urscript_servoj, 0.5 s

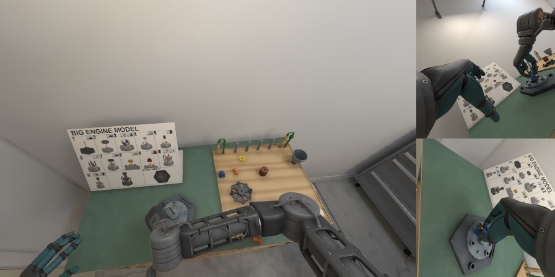R joints 55 9 -89 110 19 -84 46, 375 134 80, 19 -19 -96, 68 73 -1, 10, tips 15 28 125, 15 61 126, 7 45 63, -10 44 55. L joints 93 132 -137 126 11 40 38, 298 375 150, 64 -42 -64, -55 34 -76, 96, tips 15 12 123, 21 -106 124, 4 -106 125, -13 -107 122. Torso joints 503. Base. Camera 235 -9 721, 62 -8 -78, -12 -99 0
servoj([0.9522, 0.1511, -1.5575, 1.9127, 0.3233, -1.4576, 0.8015]) # right
rq_move(229) # right
set_thumb([0.015, 0.028, 0.125]) # right
set_index([0.015, 0.061, 0.126]) # right
set_middle([0.007, 0.045, 0.063]) # right
set_ring([-0.010, 0.044, 0.055]) # right
servoj([1.6185, 2.2971, -2.3943, 2.1959, 0.1996, 0.7033, 0.6634]) # left
rq_move(0) # left
set_thumb([0.015, 0.012, 0.123]) # left
set_index([0.021, -0.106, 0.124]) # left
set_middle([0.004, -0.106, 0.125]) # left
set_ring([-0.013, -0.107, 0.122]) # left
set_torso([0.503])
set_base([0.000, 0.000, 0.0000])

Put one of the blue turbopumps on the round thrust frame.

servoj([0.9469, 0.1037, -1.5487, 1.8270, 0.3904, -1.4816, 0.7652]) # right
rq_move(255) # right
set_thumb([0.016, 0.043, 0.120]) # right
set_index([0.018, 0.047, 0.120]) # right
